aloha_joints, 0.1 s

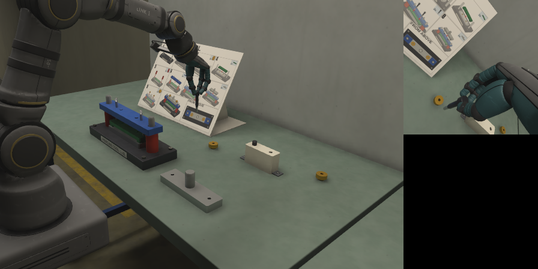R joints -2 13 9 95 -13 35 17, 558 85 199, 1 0 -100, 100 2 1, 7, tips 13 27 104, 20 47 105, 5 45 105. Torso joints 545. Base. Camera -82 -692 500, 59 70 -40, 77 -64 2
[-0.037, 0.233, 0.158, 1.664, -0.229, 0.614, 0.299, 0.08, 0.013, 0.027, 0.104, 0.020, 0.047, 0.105, 0.005, 0.045, 0.105, 0.545, 0.000, 0.000, 0.000]

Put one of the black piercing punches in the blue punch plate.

[-0.201, 0.159, 0.174, 1.729, -0.375, 0.670, 0.564, 0.00, 0.013, 0.037, 0.102, 0.019, 0.043, 0.103, 0.005, 0.041, 0.102, 0.545, 0.000, 0.000, 0.000]
